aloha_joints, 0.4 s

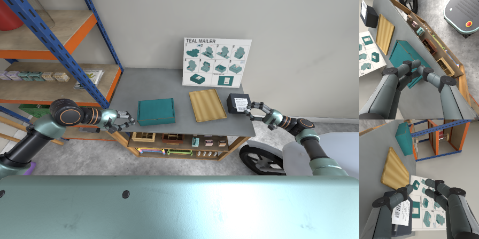R joints -2 46 70 138 -73 -96, 493 -367 142, 51 86 -8, 17 -1 99, 24, tips 0 -21 146, 12 20 146, -12 20 146. L joints -13 59 133 72 -68 -15, 394 226 176, 29 -49 -82, -55 61 -57, 0, tips 0 4 144, 12 -5 146, -12 -4 147. Torso joints 703. Base. Head 0 60. Camera 114 -5 688, 50 0 -86, 0 -100 0
[-0.228, 1.034, 2.326, 1.263, -1.185, -0.261, 0.00, 0.000, 0.004, 0.144, 0.012, -0.005, 0.146, -0.012, -0.004, 0.147, -0.039, 0.801, 1.228, 2.403, -1.272, -1.680, 0.19, 0.000, -0.021, 0.146, 0.012, 0.020, 0.146, -0.012, 0.020, 0.146, 0.703, 0.000, 0.000, 0.000, 0.001, 1.047]

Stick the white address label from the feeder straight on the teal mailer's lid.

[-0.225, 1.029, 2.328, 1.259, -1.191, -0.258, 0.00, 0.000, 0.003, 0.144, 0.012, -0.004, 0.146, -0.012, -0.001, 0.146, -0.036, 0.799, 1.222, 2.403, -1.277, -1.681, 0.19, 0.000, -0.021, 0.146, 0.012, 0.021, 0.146, -0.012, 0.020, 0.147, 0.703, -0.005, -0.002, -0.022, 0.002, 1.047]
